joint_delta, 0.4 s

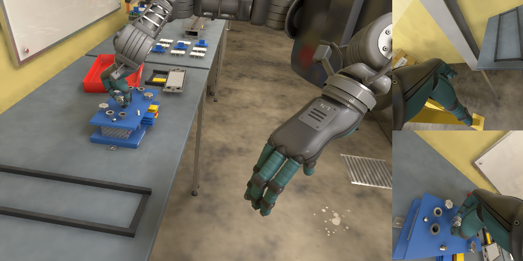R joints 93 46 -99 95 62 -109 105, 550 -329 110, -24 -11 -96, 43 -90 -1, 13, tips 15 27 124, 16 66 125, 7 45 63, -10 42 56. L joints 59 57 -40 126 57 -98 52, 496 235 229, 0 0 -100, -100 0 0, 96, tips 15 12 123, 21 -106 124, 4 -106 125, -12 -107 122. Torso joints 265. Base. Camera 792 433 533, -46 -69 -56, -85 53 5

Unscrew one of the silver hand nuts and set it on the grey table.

R531498475501521505501487t501513497i502487497m500500500r500500500 L505496504498503493498500 T495 B500500500
